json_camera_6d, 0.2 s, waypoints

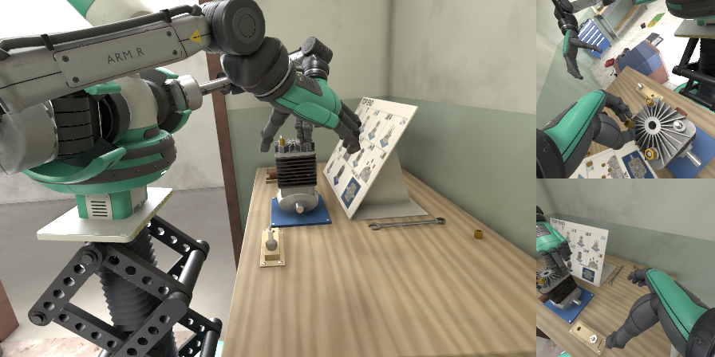R 59 -57 480, 0 61 79, 99 -13 10, 96, tips 15 -17 120, 21 111 121, 4 111 122, -13 112 119, -28 109 99. L 96 -103 748, 9 95 31, 30 -32 90, 20, tips 15 -30 124, 24 -64 125, 7 -64 125, -10 -40 66, -22 -40 58. Base. Camera 347, -9 -95 -30
{"right": {"position": [0.059, -0.057, 0.480], "rotation": [-0.166, -0.781, 0.601, 0.986, -0.130, 0.102], "gripper": 0.096, "thumb": [0.015, -0.017, 0.120], "index": [0.021, 0.111, 0.121], "middle": [0.004, 0.111, 0.122], "ring": [-0.013, 0.112, 0.119], "little": [-0.028, 0.109, 0.099]}, "left": {"position": [0.096, -0.103, 0.748], "rotation": [-0.950, -0.015, 0.311, 0.300, -0.321, 0.898], "gripper": 0.020, "thumb": [0.015, -0.030, 0.124], "index": [0.024, -0.064, 0.125], "middle": [0.007, -0.064, 0.125], "ring": [-0.010, -0.040, 0.066], "little": [-0.022, -0.040, 0.058]}, "base": [0.000, 0.000, 0.000]}

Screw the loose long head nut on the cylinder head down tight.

{"right": {"position": [0.059, -0.057, 0.479], "rotation": [-0.166, -0.781, 0.602, 0.986, -0.130, 0.102], "gripper": 0.096, "thumb": [0.015, -0.017, 0.120], "index": [0.021, 0.111, 0.121], "middle": [0.004, 0.111, 0.123], "ring": [-0.013, 0.112, 0.119], "little": [-0.028, 0.110, 0.099]}, "left": {"position": [0.096, -0.104, 0.746], "rotation": [-0.979, 0.144, -0.145, -0.182, -0.288, 0.940], "gripper": 0.020, "thumb": [0.016, -0.030, 0.124], "index": [0.024, -0.064, 0.125], "middle": [0.007, -0.065, 0.125], "ring": [-0.010, -0.040, 0.066], "little": [-0.021, -0.040, 0.059]}, "base": [0.000, 0.000, 0.000]}
